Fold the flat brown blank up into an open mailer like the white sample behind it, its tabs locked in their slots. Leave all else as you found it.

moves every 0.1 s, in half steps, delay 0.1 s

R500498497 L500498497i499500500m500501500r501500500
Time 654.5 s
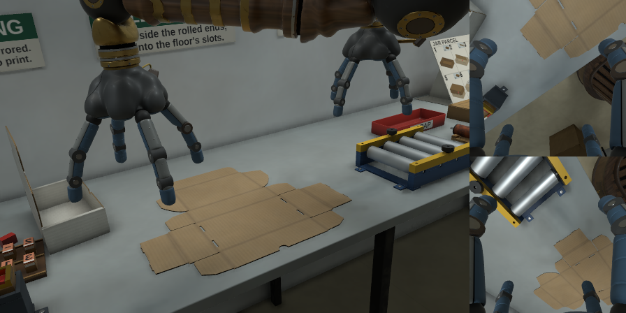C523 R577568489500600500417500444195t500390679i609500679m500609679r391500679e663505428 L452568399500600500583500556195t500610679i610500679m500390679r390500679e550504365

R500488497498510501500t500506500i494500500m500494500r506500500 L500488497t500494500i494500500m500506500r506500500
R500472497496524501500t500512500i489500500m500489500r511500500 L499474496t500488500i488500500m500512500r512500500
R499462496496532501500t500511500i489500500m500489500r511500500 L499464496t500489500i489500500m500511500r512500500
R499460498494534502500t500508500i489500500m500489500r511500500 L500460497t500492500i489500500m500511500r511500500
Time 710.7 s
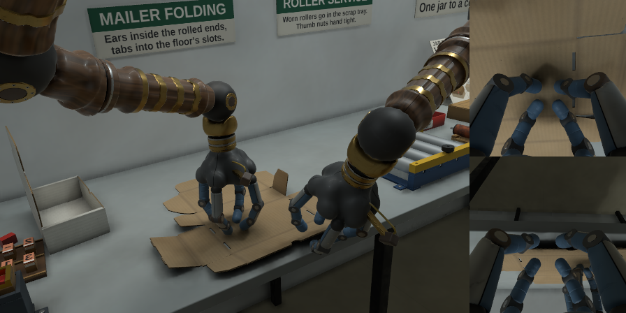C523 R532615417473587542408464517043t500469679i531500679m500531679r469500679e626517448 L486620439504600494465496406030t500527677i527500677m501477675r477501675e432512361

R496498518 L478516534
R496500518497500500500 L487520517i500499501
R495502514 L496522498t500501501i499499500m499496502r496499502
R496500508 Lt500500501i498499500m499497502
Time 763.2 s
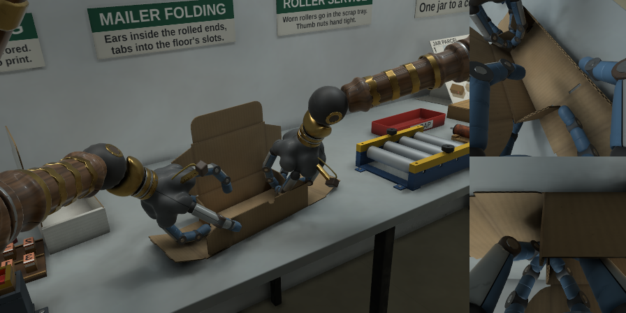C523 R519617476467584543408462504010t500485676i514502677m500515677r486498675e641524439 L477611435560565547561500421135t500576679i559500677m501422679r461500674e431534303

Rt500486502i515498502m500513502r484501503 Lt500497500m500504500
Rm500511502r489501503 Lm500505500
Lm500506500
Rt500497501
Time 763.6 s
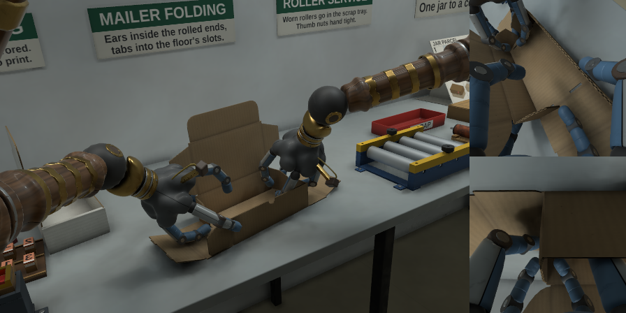C523 R519617476467584542407462504037t500472678i529500678m501528679r471500678e641524439 L477611435560565547561500421136t500577679i559500677m500420679r461500674e432534303

R502496499497500500500 Lm500507500
R504484495491500494500t500497501
R509472491485500489500t500497501i501500500m499501500r499500500 Lt500496500m501508501
R510464490482500486500t500499500
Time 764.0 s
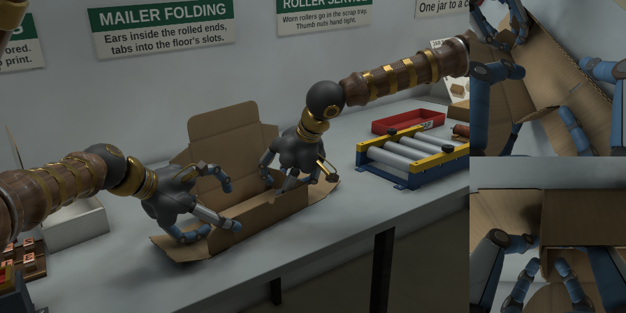C523 R520615475470587539406465506041t500469679i530500679m500530679r470500679e640522440 L477611435560565547561500421136t500577679i559500677m500421679r461500674e432534303

R510460490481500487500m500501500 Lt500499500i504500500m501505501r496500501
R520444490479498491500 Li511500501m500504500r486500503
R531430495476498498500 Lt500499500i511500501r479500504
R541446509472496503500e541448519 Lt500499500i508500501r472500503
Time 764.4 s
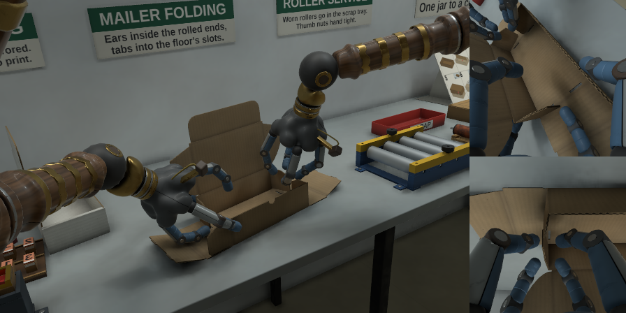C523 R523605473477594525404474509042t500469679i531500679m500531679r469500679e640514447 L477611435560565547561500421136t500577679i566500678m500422679r456500675e432534303

R549470526471494508500e545456511 Lt500499500r466500503
R550482538469496512500 Lt500500501r463500501
R549490541468496511500 Lt500500501i501500500m502503500r461500500
R552498544470496510500 Lt500498500i498500500r487500502
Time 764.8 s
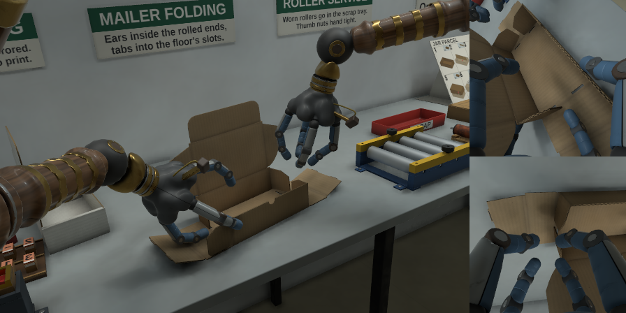C523 R534598478471596503405471512043t500469679i531500679m500531679r469500679e650505450 L477610436560565546561500421137t500578679i571500679m499422679r445500678e431534303

R555510544470496510500 Lt500494500i493500500m501507500r503500501
R556522546469496508500 Lt500490499i487500499m501513499r512500498
R555536544472496506500 Lt500487499i484500498m499519499r513500497
R545556534481496504500e468522501 Lt500491499i492500499m497513499r505500499
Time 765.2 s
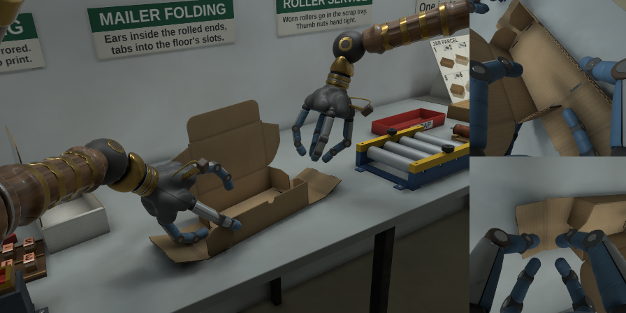C523 R545602488466592480406469516043t500469679i531500679m500531679r469500679e653504449 L477611435559566546561500421132t500576679i562500678m502424679r452500677e430533303

R533568521491498501500e466526498 Lt500495500i501500500m497504500r499500501
R519546509e478520497 Lt500497500i507500501m497499500r494500502
Re488506501 Lt500498500i508500501m497497500r494500502
R500498497502500499500 Lt500499500i507500500m497498500r493500501
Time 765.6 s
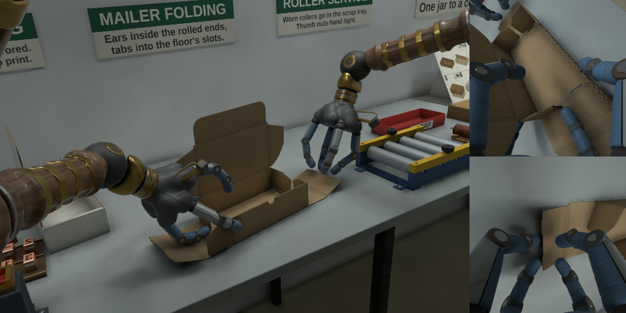C523 R551613492465590473407469517043t500469679i531500679m500531679r469500679e648509448 L477611435560565546561500421131t500576679i561500678m501425679r454500677e431534303

Lt500499500i506500500r492500501
Lt500499500m499502500
Lt500499500r491499501
Lt500499500i502500500m499502500
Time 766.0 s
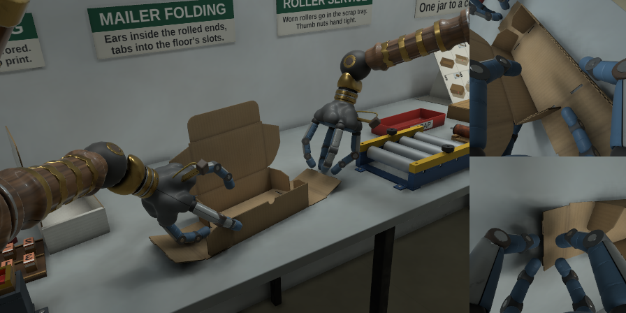C523 R551613492465590473407469517043t500469679i531500679m500531679r469500679e648509448 L477611435560565546561500421137t500577679i568500678m500420678r453501677e431534303

Lt500499500m500502500r493499501
R502506496 Lt500499500i501500500m500501500r497500501
R502516493 Lt500501500i499500500m500501500r499500500
R502514493500502500500 Li501500500m500500501r498500500
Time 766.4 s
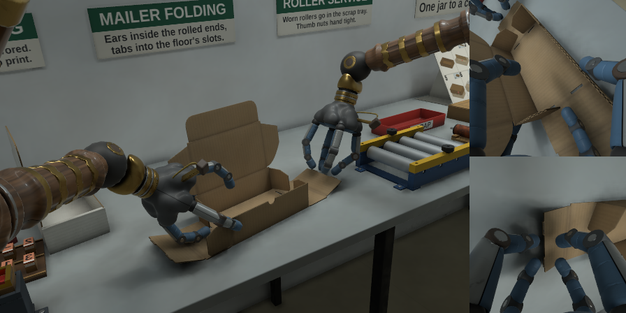C523 R551614492465590473407469517043t500469679i531500679m500531679r469500679e648509447 L477611435560565546561500421139t500577679i569500678m500418678r454501677e431534303

Lt500502500m499500500r496500500
Li502500500m499501500
hold
Lr494499501
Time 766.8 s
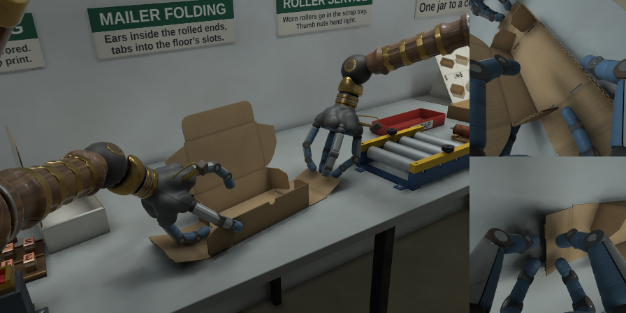C523 R551615492465590474407469518043t500469679i531500679m500531679r469500679e648510447 L477611435560565546561500421146t500580679i570500678m500415678r455501676e431534303

Lm500504500r493499502
R499500498
Lm500505500r492499502
Lr492499502
Lm500506500r491499501
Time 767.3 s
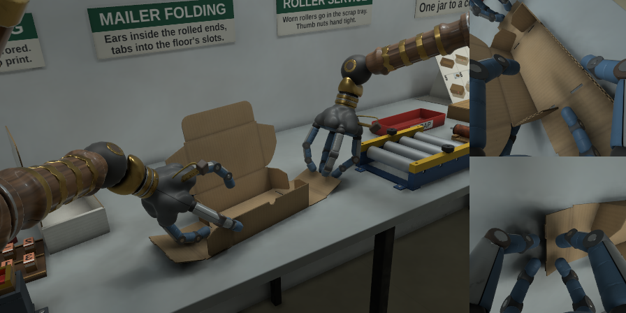C523 R551616492465590474407469518043t500469679i531500679m500531679r469500679e648510447 L477611436560565546561500421145t500580679i570500678m500415678r454501676e431534303

Lt500499500r490499501
Lm500507500
Lr489499502
Lr489499502
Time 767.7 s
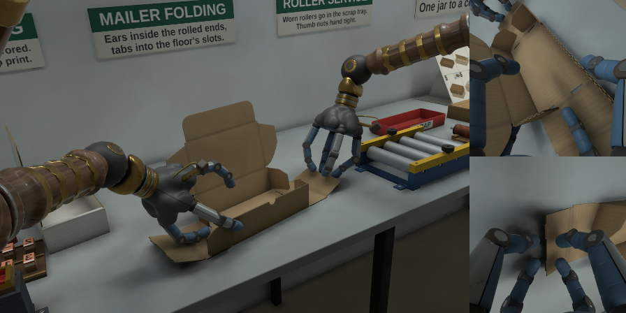C523 R551616492465590474407469518043t500469679i531500679m500531679r469500679e648510447 L477611436560565546561500421144t500580679i570500678m500416678r453501676e431534303

Lr488499502
Lt500493500i493500500m500510501r498499502
Lt500483500i479500498m500523500r513499498
Lt500475498i468500494m500536497r525499492
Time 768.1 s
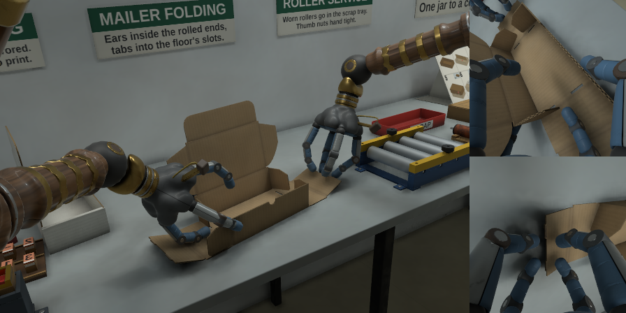C523 R551616492465590474407469518043t500469679i531500679m500531679r469500679e648510447 L477611435560565546561500421139t500577679i566500678m500419678r454501677e431534303

Lm499531497r522499492
Lt500488499i496500500m497516499r504500499
Lt500493500i512500504m497510500r488500505
Lt500497500i517500504m497505500r482500506
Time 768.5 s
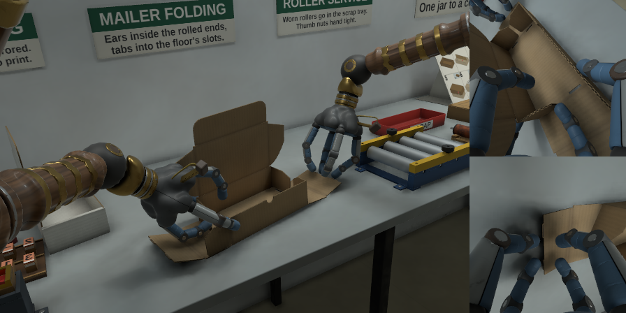C523 R551616492465590474407469518043t500469679i531500679m500531679r469500679e648510447 L477611435560565547561500421126t500572679i543500675m502427679r470500672e431534303

Lt500499500i515500502m498501500r489500503
Lt501500500i511500501m498499500r494500501
Lt500501500i508500501m498498500r496500501
Lt500501500i506500501m498499500r495500501
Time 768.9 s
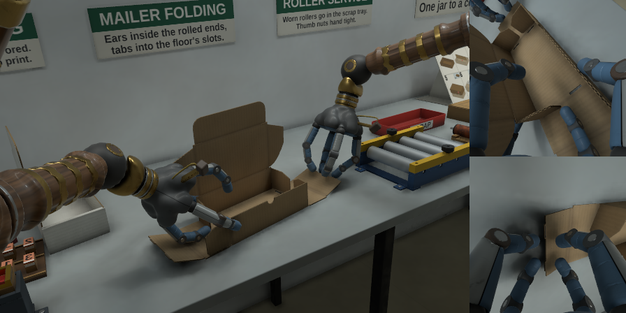C523 R551616492465590474407469518043t500469679i531500679m500531679r469500679e648510447 L477611435560565547561500421134t500575679i562500678m501421679r456500677e432534303

Lt500501500i505500500m498500500r494499501
Li503500500
Lt500499500i499500500m499506500r496499501
Lt500495500i494500500m499513501r501499500
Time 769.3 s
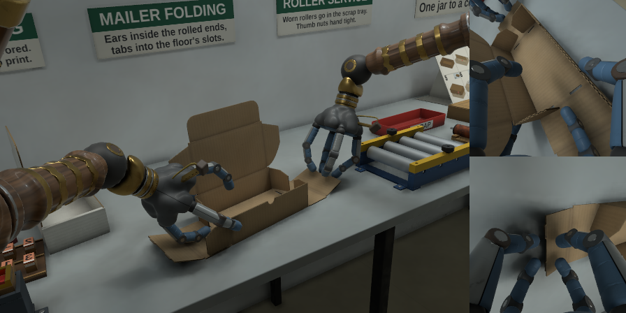C523 R551616492465590474407469518043t500469679i531500679m500531679r469500679e648510447 L477611436560565547561500421138t500576679i566500678m500418679r455501677e431534303

L500506497t500491500i488500499m499518500r506499498
L500510497
L500510497t500490499i493500499r506499499
L500510497t500494500i499500500m498505500r500500501
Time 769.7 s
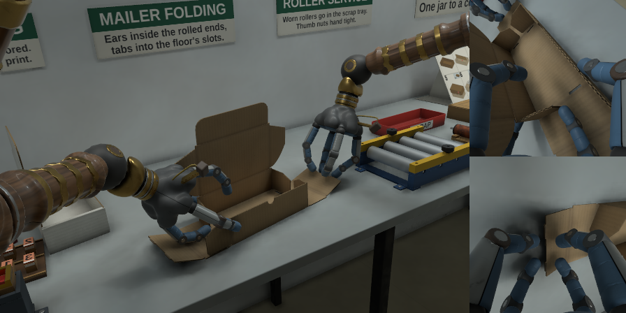C523 R551615492465590474407469518043t500469679i531500679m500531679r469500679e648510447 L477612435560565547561500421128t500574679i555500678m502426679r461500675e432534303

Lt500499500i502500500m499500500r498500501
Lt500501500i504500500m499498500r496500500
Lt500502500i505500500m499498500r494501500
Lt500502500i504500500m499499500r492500501
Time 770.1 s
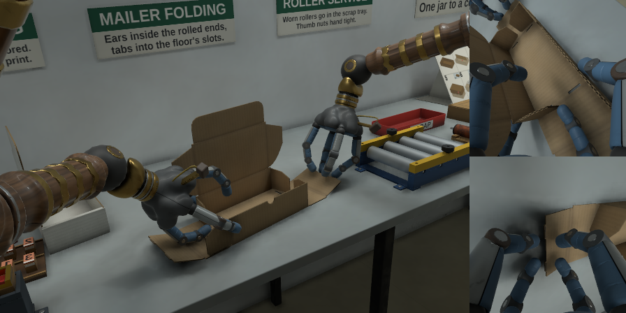C523 R551616492465590474407469518043t500469679i531500679m500531679r469500679e648510447 L477612435560565547561500421134t500575679i557500678m503421679r464500675e432535303

Lt500502500i504500500m499501500r491500502
Lt500503500i504500501m499501501r488499503
Lt500503500m498502501r486499503
L500504497i502500500r485499503
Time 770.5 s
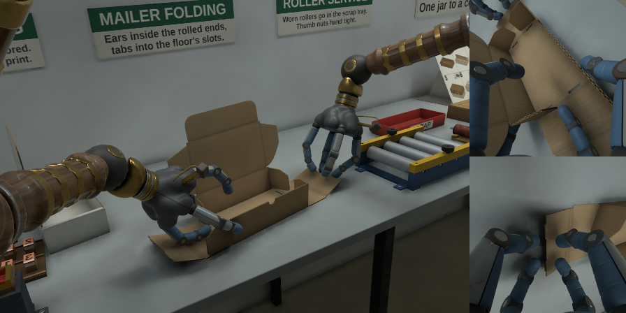C523 R551616492465590474407469518043t500469679i531500679m500531679r469500679e648510447 L477612435560565547561500421143t500579679i562500678m502416679r463500674e432534303

Lm499505501r483499504
Lm500506500r482499504
Lt500499500m500507500r480498504
Lm500508500r479498504
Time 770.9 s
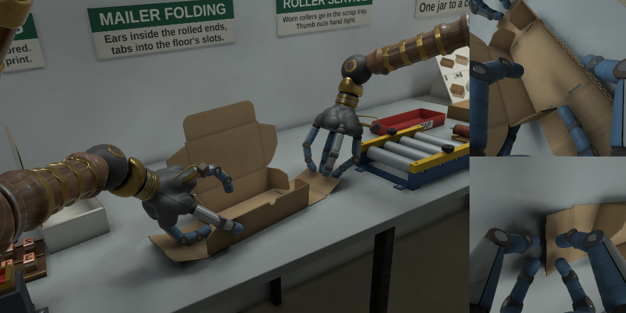C523 R551616492465590474407469518043t500469679i531500679m500531679r469500679e648510447 L477612436560565547561500421145t500581679i563500678m501416679r461501675e432534303

Lr478498504
Lt500498500m501508500r477498504
Lm501508501r476498504
Lt500496500i497500500m500506500r488499504
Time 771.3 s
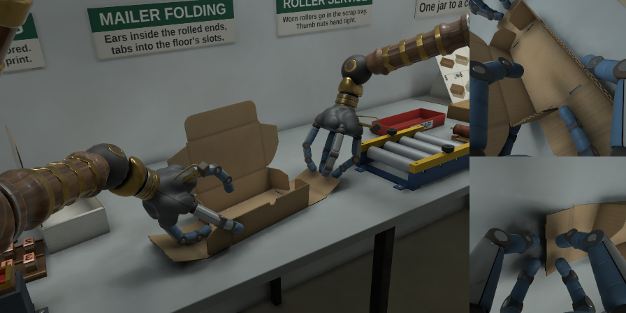C523 R551616492465590474407469518043t500469679i531500679m500531679r469500679e648510447 L477612436560565547561500421143t500580679i563500678m500418679r460500675e432534303

Lt500493500i492500500m500509500r497499502
Lt500492500r500500501
Lt500496500i496500500m499507500r497499502
Lt500499500i501500500m497504500r494499502
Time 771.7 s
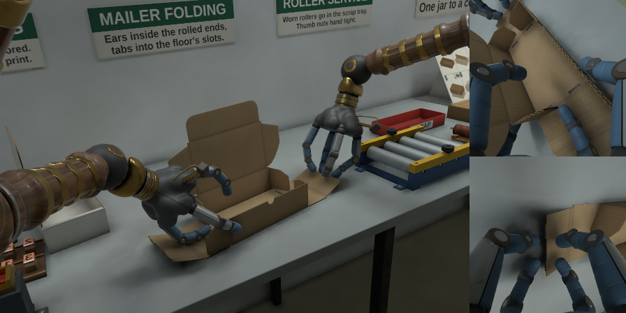C523 R551616492465590474407469518043t500469679i531500679m500531679r469500679e648510447 L477613435560566546561500421137t500576679i556500678m502419679r463501675e432534303

Lt500501500i503500500m497503500r492499503
Li504500500m497502500r491499503
R499500498 Lt500501500i504500501m498501501r490498503
R499502498 Lt500501500
R498508497 Li502500500m499502500
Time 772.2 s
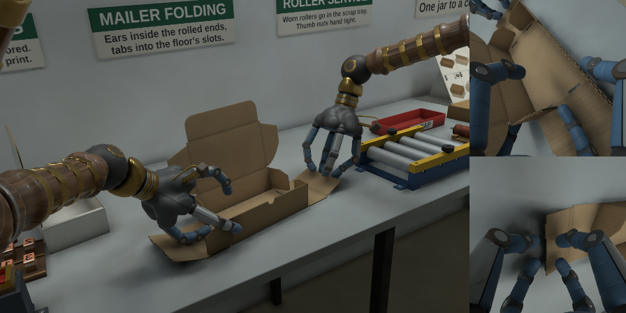C523 R551616492465590474407469518043t500469679i531500679m500531679r469500679e648510447 L477612435560566546561500421141t500578679i560500678m500417679r463501676e432534303

R496516495 Lm500503500r490499503
R491516491 Li501500500
R483508487498502504500 Li501500500
R477504482496502508500
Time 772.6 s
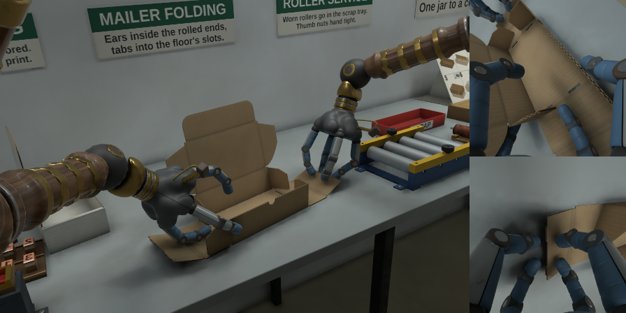C523 R550618491465590474407469518041t500471678i531500679m500531679r470500679e646512446 L477612435560566546561500421144t500579679i562500679m500415679r462501676e432534303

R476502480493500510500t500497502
R477496482491500514500r498500501e488516494
R484482485485500521500t500496503e494516492
R491468491485500523500
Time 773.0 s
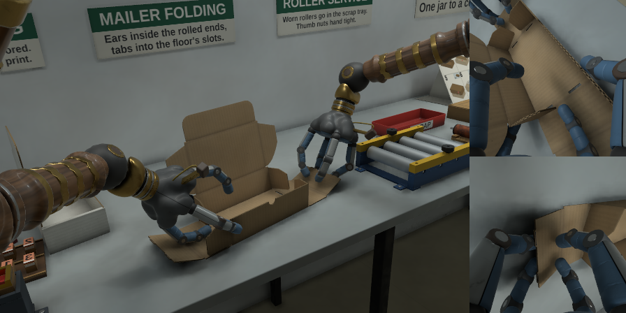C523 R545618487459586469409464520041t500471678i531500679m500531679r470500679e645515445 L477612435560566546561500421144t500579679i562500679m500415679r462501676e432534303

R492462493487500519500
R491464491489500515500
R491466491491500514500t500501499r501500499 Lr490499502
R490466490491500514500
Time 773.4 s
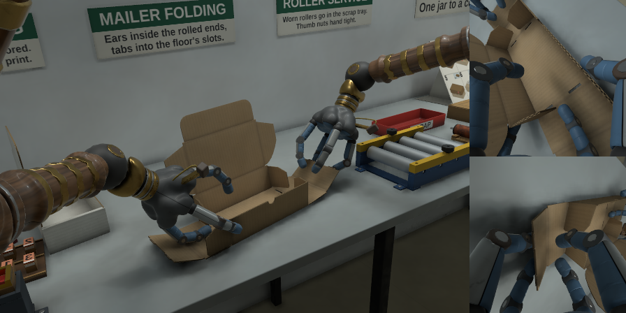C523 R543610486447575461415453524044t500467680i531500679m500531679r468499679e646517442 L477612435560566546561500421144t500579679i562500679m500415679r462501676e431534303

R487464485491500511500t500502498
R484464482493500510500r501501500e500500500
R481462481494500509500t500502499 Lr489499503
R475460476494500509500
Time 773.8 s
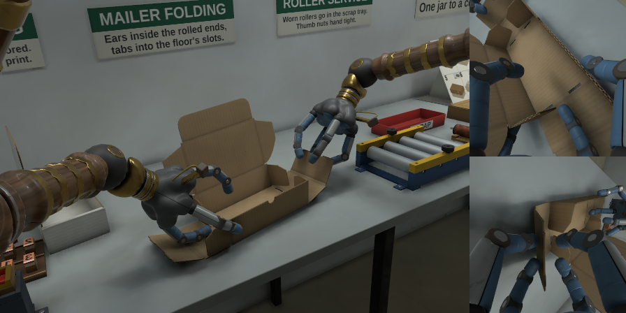C523 R540603483441568456419448528043t500468679i531500679m500531679r468500679e647518441 L477612435560565546561500421145t500580679i562500679m500415679r463501676e432534303

R460458465493500508500r502501500 Lt500497500i499500500m501506500r490499502
R448458456493500510500e493508498 Lt500496500i498500500m502507500r491498502
R441468454492500513500t500499500r503501499 Lr492498502
R440486455489500515500 Lt500497500i499500500m501505500r491498502
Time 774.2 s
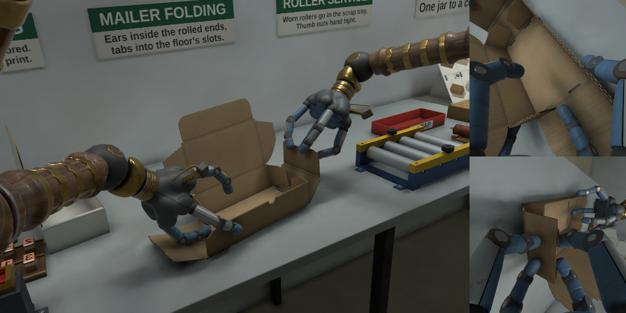C523 R532594476437562453423444531042t500470678i531500679m500531679r468500680e648519439 L477612435560566546561500421145t500580679i562500679m500415679r463501676e432534303

R437508452487498517500 Lt500498500r490499503
R453518463489498515500m499498499r503501499 Lt500499500i501500500m500504501
R488512487487498517500t500505499i489498496m497490496r509502498e470522492
R524510520487500517500t500512495i481499491m499481491r517501492e476510500
